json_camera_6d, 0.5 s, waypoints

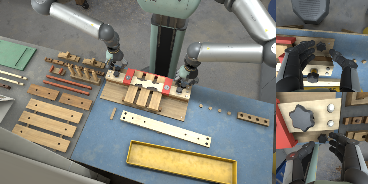R -118 -151 1205, 4 44 90, -96 -25 16, 40, tips 0 -30 145, 23 28 146, 0 28 146, -23 28 146. L 256 -53 1142, 3 45 89, 95 25 -16, 40, tips 0 30 145, 23 -27 146, 0 -28 147, -23 -27 147. Base. Camera 1064, -3 -44 -90
{"right": {"position": [-0.118, -0.151, 1.205], "rotation": [-0.290, 0.865, -0.408, -0.956, -0.245, 0.161], "gripper": 0.040, "thumb": [0.000, -0.030, 0.145], "index": [0.023, 0.028, 0.146], "middle": [0.000, 0.028, 0.146], "ring": [-0.023, 0.028, 0.146]}, "left": {"position": [0.256, -0.053, 1.142], "rotation": [0.295, -0.859, 0.419, 0.955, 0.252, -0.157], "gripper": 0.040, "thumb": [0.000, 0.030, 0.145], "index": [0.023, -0.027, 0.146], "middle": [0.000, -0.028, 0.147], "ring": [-0.023, -0.027, 0.147]}, "base": [0.000, 0.000, 0.000]}

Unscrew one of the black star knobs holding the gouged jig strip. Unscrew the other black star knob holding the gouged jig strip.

{"right": {"position": [-0.119, -0.168, 1.147], "rotation": [-0.895, 0.413, -0.168, -0.445, -0.801, 0.401], "gripper": 0.040, "thumb": [0.000, -0.030, 0.144], "index": [0.023, 0.028, 0.146], "middle": [0.000, 0.028, 0.146], "ring": [-0.023, 0.028, 0.146]}, "left": {"position": [0.249, -0.071, 1.084], "rotation": [0.892, -0.417, 0.176, 0.452, 0.791, -0.412], "gripper": 0.041, "thumb": [0.000, 0.030, 0.145], "index": [0.023, -0.028, 0.146], "middle": [0.000, -0.028, 0.146], "ring": [-0.023, -0.027, 0.147]}, "base": [0.000, 0.000, 0.000]}
